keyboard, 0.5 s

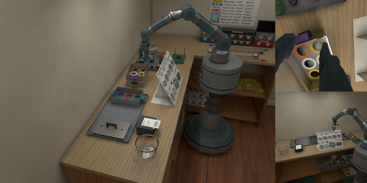R 40 952 1840, 1 100 -1, 66 -1 -75, 58. Base. Camera 1116, -2 58 82, 100 3 0

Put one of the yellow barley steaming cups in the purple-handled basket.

> d28 f25 w115 q4
